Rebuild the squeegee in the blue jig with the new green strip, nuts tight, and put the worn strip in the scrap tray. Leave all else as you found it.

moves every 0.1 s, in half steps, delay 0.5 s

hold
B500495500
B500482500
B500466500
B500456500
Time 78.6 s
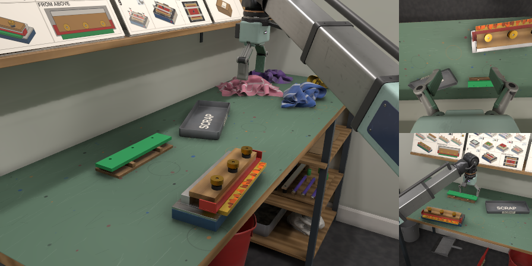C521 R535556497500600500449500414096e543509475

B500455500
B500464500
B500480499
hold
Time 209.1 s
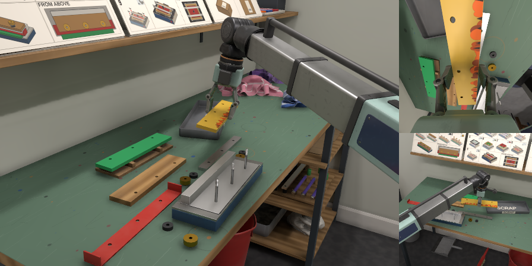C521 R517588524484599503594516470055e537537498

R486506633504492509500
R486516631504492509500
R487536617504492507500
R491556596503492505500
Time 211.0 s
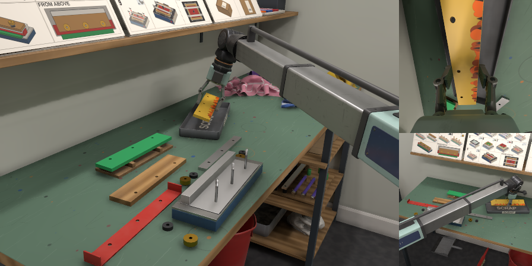C521 R511601581471596505594529484055e536549555

R496518501495500476500
R498516500495500476500
R498518500496500478500
R498518500496500482500
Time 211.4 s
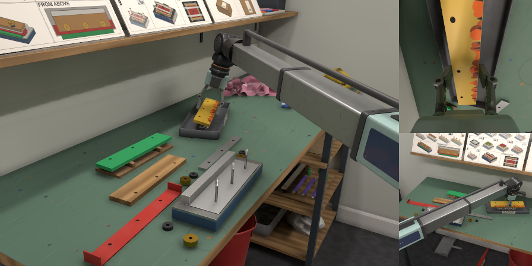C521 R511606581478597504596522484055e532553556

R498514500
R500510500499500494510
hold
R500502500
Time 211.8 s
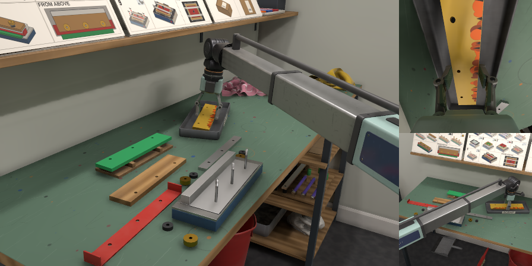C521 R510610581492600501598508483055e525556557

hold
hold
hold
hold
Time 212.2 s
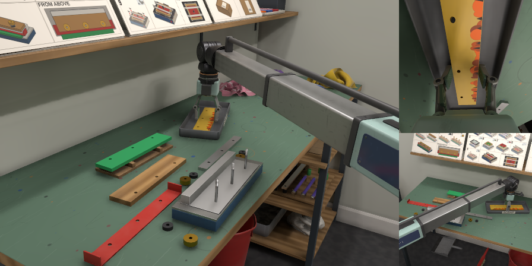C521 R510613581500600500599500483055e520558558

hold
R502490500502500508500
R502480500503500514500
R504474499504500522500
R504476499505500527500
R504476499505500527500
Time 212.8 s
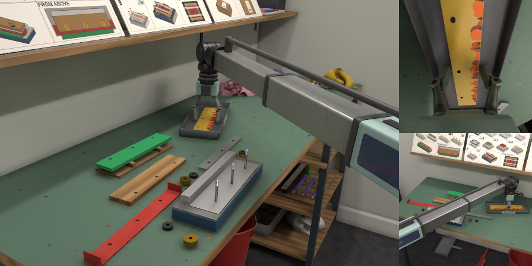C521 R510613581500600500599500483065e520558558

R504472499505500524500
R502458500503500524500
R502446498503500524500
R493448485502502518500
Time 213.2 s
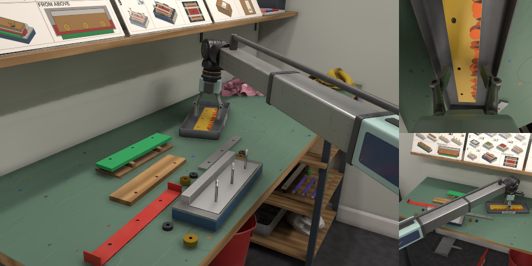C521 R510610581492600502598508483065e524556557

R481460465502504510500
R461476438500508502500
R446486415500512500500
R437496400500514498500
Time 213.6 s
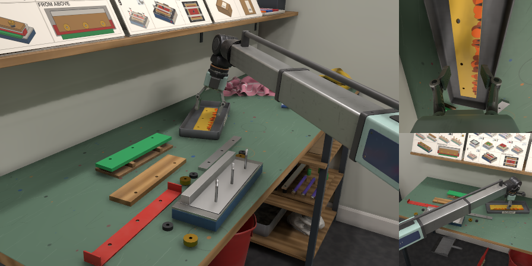C521 R511605581477597504596524484065e532553555

R434502395500516498503
R432504393500514498500
R431504391500514500500
R433506391500514500500
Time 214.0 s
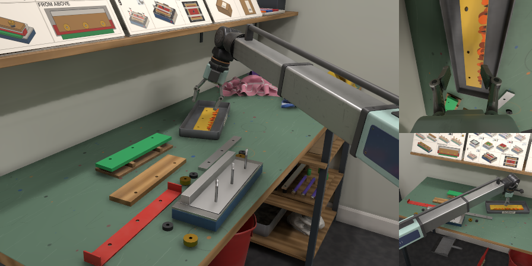C521 R508598576471596505594529482065e533547550

R433506391500514500500
R431506391498514500500
R431506391498512498500
R431506391500512498500
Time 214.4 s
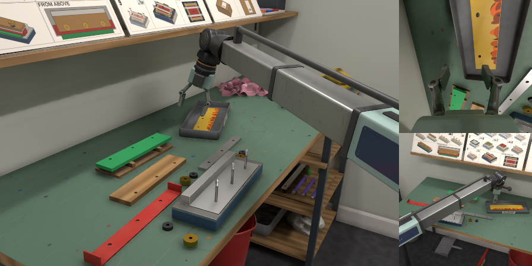C521 R495598556473596508592528473068e523547531

R431506391500512500500
R433504391500514500500
R434504393500514500500
R436504396500512500500
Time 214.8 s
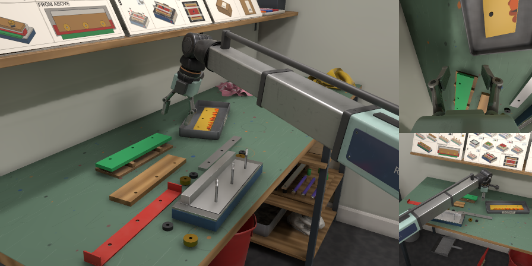C521 R485599539473596510590528466068e513548512

R440504406500512500500
R454504425
R467502447498506500500
R482502473
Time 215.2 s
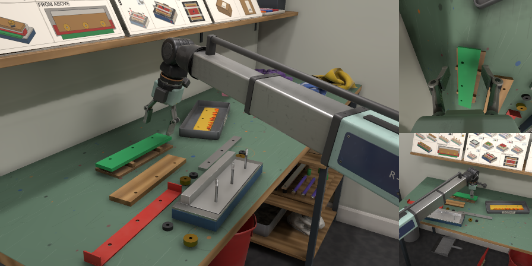C521 R472600518475596512586528458068e503549494

hold
hold
hold
hold
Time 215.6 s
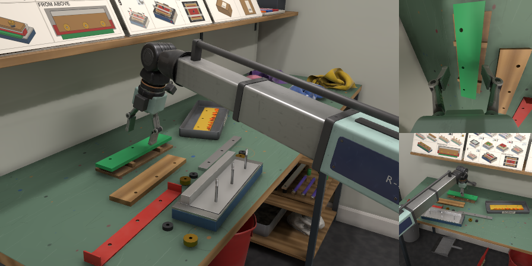C521 R463601503476596514584528453068e494549478

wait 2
R500512500499502496500
R500524500496502491500
R500534502493500487500
R498534502491500485500
R498528502488500482500
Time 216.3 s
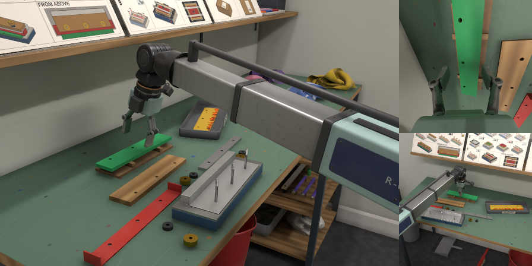C521 R461601500476596513583527452068e492549475

R496520501487500478500
R496514501485500476500
R496510501485500475500
hold
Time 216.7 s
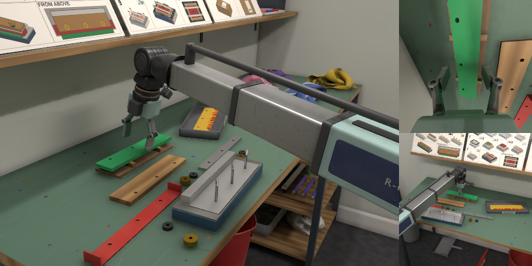C521 R461604501480597512584523451068e490552476

R498504502
R500502500
R500502500500500498500
R500502500500500498479
